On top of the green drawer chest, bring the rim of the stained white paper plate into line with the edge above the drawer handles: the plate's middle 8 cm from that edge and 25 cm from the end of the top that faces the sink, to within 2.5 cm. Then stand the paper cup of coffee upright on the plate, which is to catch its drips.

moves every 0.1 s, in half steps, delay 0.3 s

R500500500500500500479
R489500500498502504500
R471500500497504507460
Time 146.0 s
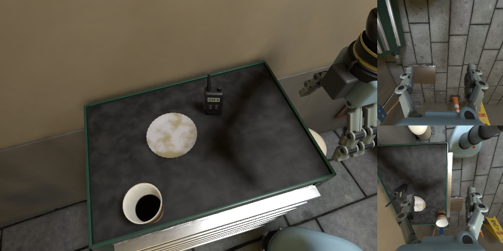C560 R552589304499600500525501403104e592556368 L504659132501600500525500403104e580615152

R442500503492510514460e484530497
R415502504488514521460e484530497
R397506509487518525460e490522498
R390506517488520527460e481542494
R390508521488520527460e468566488 L502498501
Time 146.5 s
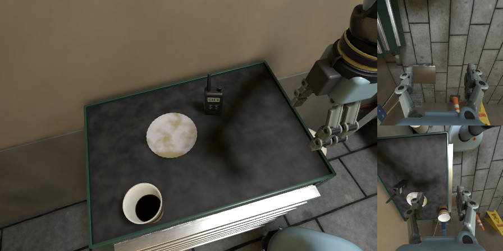C560 R543589304493600497520498402064e591558368 L504659132500600500525500403104e580615152

R391514524490522526472e466578483
R395522530492524523500e470572480
R397526535495526522500e471570476
R403532542496528520500e475566472
R406538544498528519500e475566472
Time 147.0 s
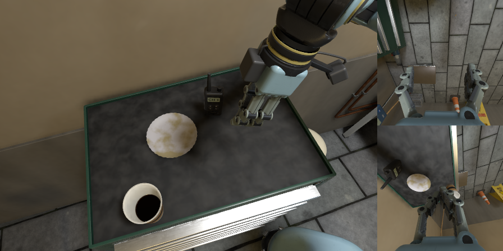C560 R516593310470595490504491400000e585572366 L504659133500600500525500403104e580615152

R415550548502528516500
R425560550504528511500
R438572551508528508500
R448582549511528505500
R455588548512526503500
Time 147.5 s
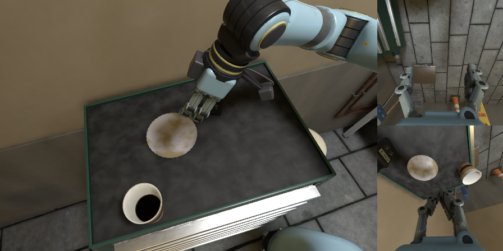C560 R492603321456590497482488402000e578589359 L504659133500600500525500403104e580615152

R457588547513526501500
R461588544513524501500
R465586539510522502500
R473584532508518501500
R481580522505512502500
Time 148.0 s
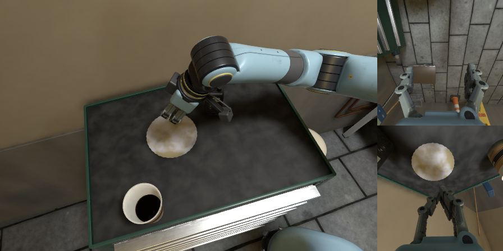C560 R479625334455588515460495409000e574606348 L504659133500600500525500403104e580615152

R491572511505506502500
R498558505504504502500
R500536500
hold
R500502500
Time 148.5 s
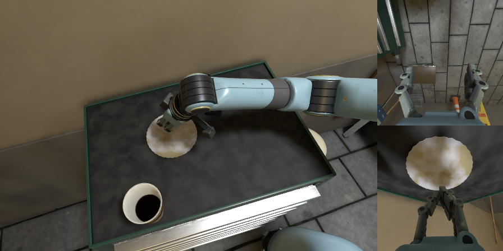C560 R474646340457587525450500413000e574617339 L504659133501600500525500403104e580615152

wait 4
R503498499
hold
R502498501
hold
R500498500
R500502500
R504516502
R505532504
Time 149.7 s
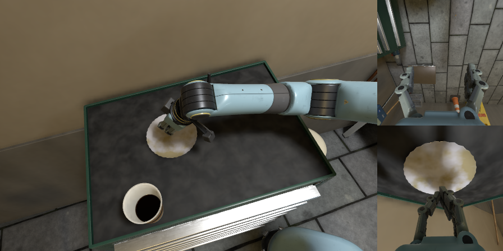C560 R474649340457587525449500414000e575619338 L504659133501600500525500403104e580615152

R505536504
R504532502
R502522501
R503516497
R514518493
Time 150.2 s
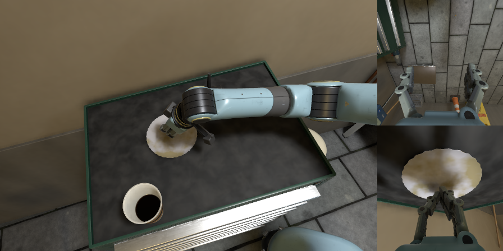C560 R474655341457587525449500414000e576620337 L504659133501600500525500403104e580615152

R527516484
R543516473
R555516465
R561516461
R564516460
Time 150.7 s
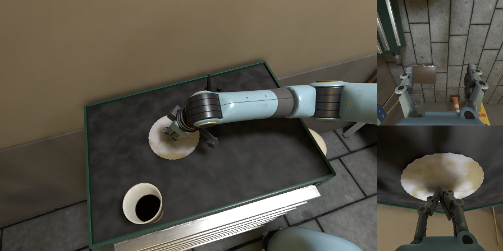C560 R477656339455586526449500414000e579622338 L504659133501600501525500403104e580615152

R564516460
R564514460
R564512460
R564512459
R564512459498500495500
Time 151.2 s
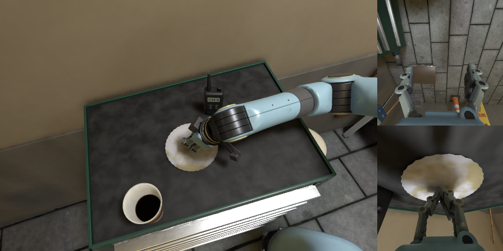C560 R492656329455585526449500414000e589622343 L504659132501600501525500403104e580615152

R564514460
R564514460
R564514460
R561512461
R556512463
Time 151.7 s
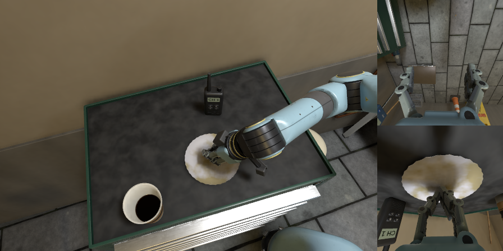C560 R507656319455586526449499414000e597624346 L504659133501600501525500403104e580615152

R546512470
R535512481
R522512490
hold
hold
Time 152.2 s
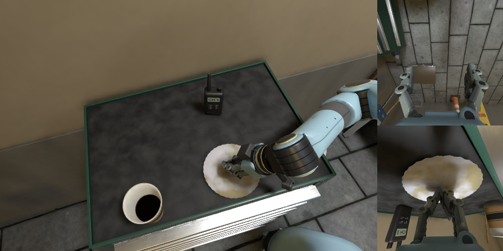C560 R520656310455586525449499414000e605629342 L504659133501600500525500403104e580615152

hold
R504506502 L500496500
R504498502e504492495 L500486500e500486500
R502482501e505478494 L500472500e500470500
R502464501e502464495 L500458500e500456500
R502450501e497456501 L503450499e500454500
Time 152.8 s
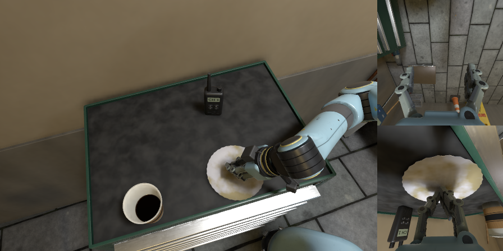C560 R521656309456586525449499414000e606630341 L504659133501600500525500403104e580615152

R500444500e494452504 L500444500e500454500
R500448500e495454502 L500450500e500454500
R500454500e500458500 L500456500e500456500
R500458500e501458498 L502458501e500458500
R500460500e503460497 L502460501e502458501
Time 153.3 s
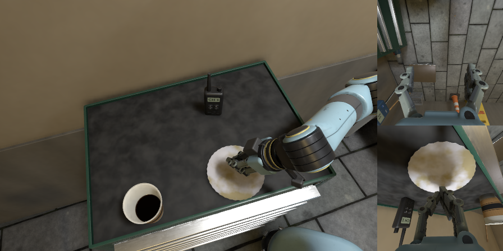C560 R521645309457587525449500414000e606621341 L504647132500600500525500403104e580605152

R502460501e503460497 L502460501e502456501
R503454499e500456500 L500456500e500456500
R503456499e500458500 L500456500e500456500
R500456500e500458500 L500456500e500458500
R500460500e501460498 L502460501e502458501
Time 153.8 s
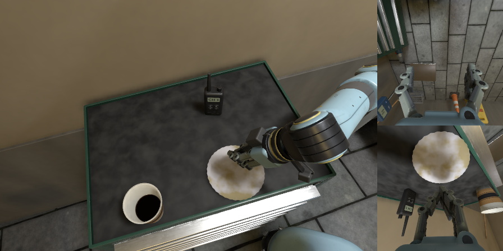C560 R521634309457587525449500414000e606610341 L504636133501600500525500403104e580593152

R500458500e501458498 L500458500e500458500
R500460500e503460499 L500460500e500458500
R500460500e503460499 L501460498e500458500
R502468501e507462494 L503468499e502460501
R502478501e509472495 L502478501e502470501
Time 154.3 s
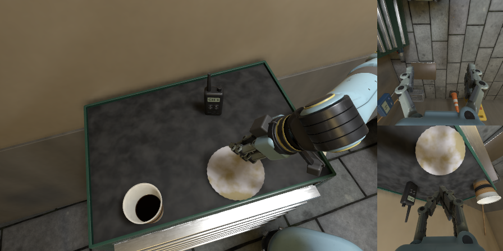C560 R521623309457587525449500414000e606599341 L504625133501600500525500403104e580582152

hold
hold
L500500500
hold
hold
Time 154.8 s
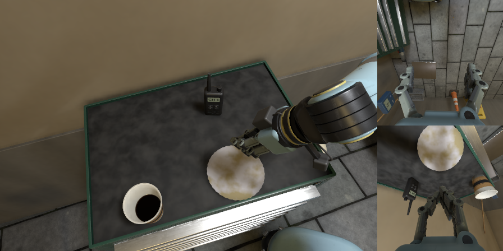C560 R521617309457587525449500414000e607591340 L504619133501600500525500403104e581574152

R489504491500494504540
R475510482502490510540
R457518470504484515540
R444522460504478519540
R436524452505474522540
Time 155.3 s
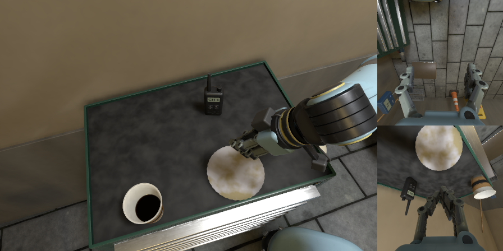C560 R520618308455586524452499412004e607592339 L504619133501600500525500403104e581574152

R434526451506472525540
R434526451506472527540
R434526451506472527539
R432526450506472527500
R432526450504472526500
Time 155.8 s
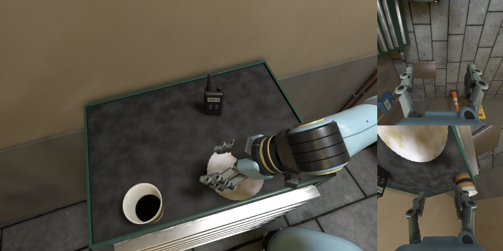C560 R505625297437575517471497404072e610603321 L504619133501600500525500403104e581574152

R435524454505472524500
R441524456505474524500
R453518464503480519500
R468512475502486514500
R483504488
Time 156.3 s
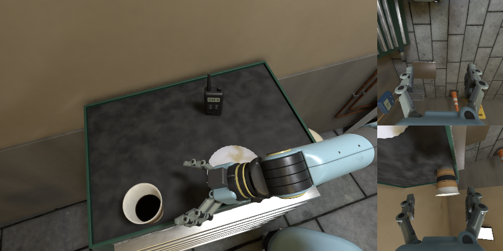C560 R487632285420560502496498400104e609607308 L504619133501600500525500403104e581574152

hold
hold
R502500501
hold
hold
R491508500
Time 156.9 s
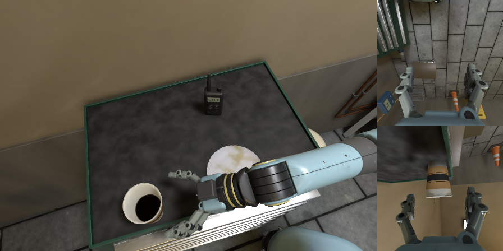C560 R481634280415553496504500400104e606608304 L504619133501600500525500403104e581574152

R479518502
R462530503
R451534502
R445536500
R449532497
R458526497
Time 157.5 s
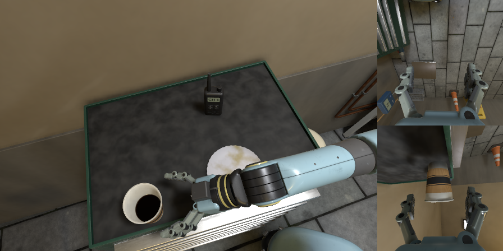C560 R477638281415553496504500400104e602608302 L504619133500600500525500403104e581574152

R470518498
R485510500
R496502500
hold
hold
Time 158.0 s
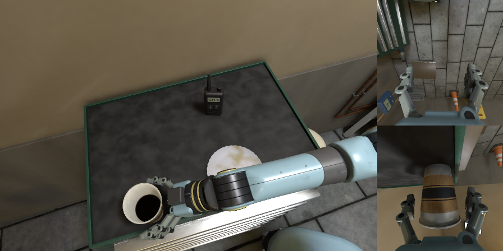C560 R465646280415553496504500400104e591605297 L504619133501600500525500403104e581574152

R500498500500500500467
hold
hold
hold
hold
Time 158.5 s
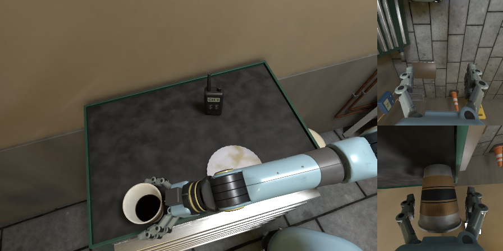C560 R464646280415553496504500400103e590605297 L504619133501600500525500403104e581574152

hold
R502498501
R502484501
R507468503
R527456512500502500500
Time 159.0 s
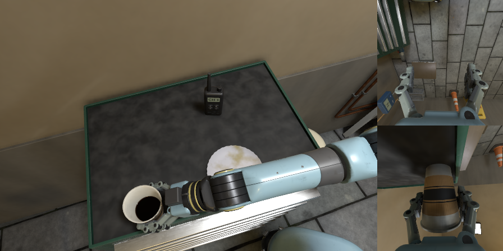C560 R464646280415553496504500400073e590605297 L504619133501600500525500403104e581574152

R556456523500506500500
R579470533500510500500
R593488541501512503500
R600498545499514502500
R602500546500514500500
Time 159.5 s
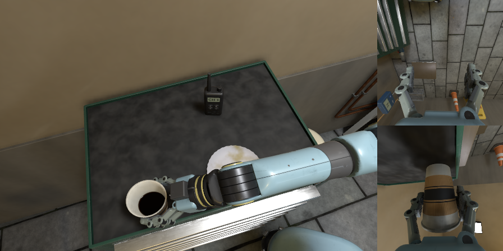C560 R470639282416554498503500400071e595606301 L504619133501600501525500403104e580574152

R600498545500514500500
R600500547502514501500
R602500547500514500500
R602502546500514500500
R595506542500512500500
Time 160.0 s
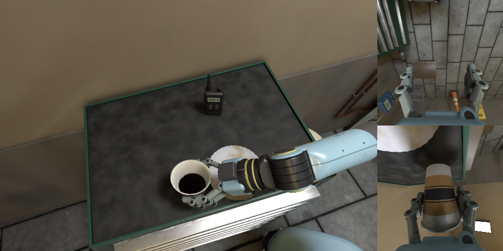C560 R495637293416553507491500400071e619606314 L504619133501600501525500403104e580574152

R582514537502512501500
R553530524
R524544511500504500500
R505540504
R500526500
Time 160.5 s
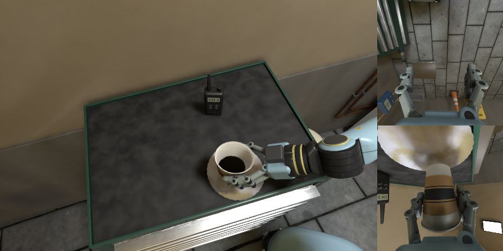C560 R519638304417553516481500402071e639598326 L504619133501600501525500403104e580574152

R500512500
hold
hold
hold
R500500500500500500500
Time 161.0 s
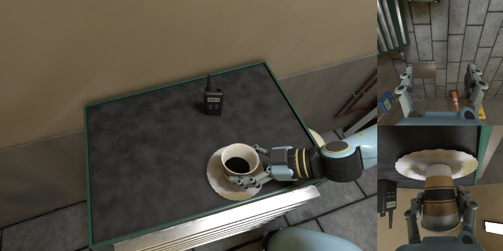C560 R522645306417552518479500402071e642599323 L504619133501600500525500403104e581574152

hold
hold
hold
hold
hold
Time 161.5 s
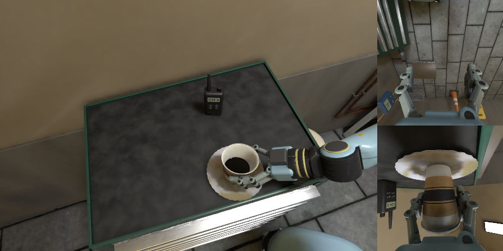C560 R522645305417552518479500402071e642599323 L504619133501600500525500403104e581574152

hold
hold
R500500500500500500530
hold
hold
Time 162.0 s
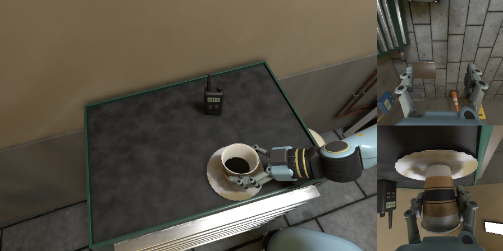C560 R522645305417552518479500402071e642599323 L504619133501600500525500403104e581574152

hold
hold
hold
R504498500
R517492497
